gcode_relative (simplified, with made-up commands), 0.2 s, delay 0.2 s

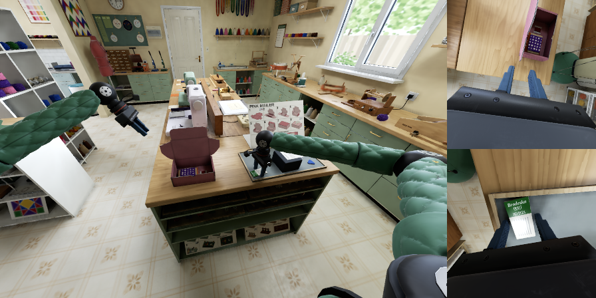R 679 -360 25, 0 0 -100, 99 15 0, 54. L 842 191 261, -6 -50 -87, -100 5 3, 30. Base. Head -14 36. Camera 149 -22 620, 78 -20 -60, -24 -97 0

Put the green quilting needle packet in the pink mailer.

T1 G91 G1 X-0.8 Y-0.3 Z-1.1 A0.0 B0.0 C0.0 S39.2
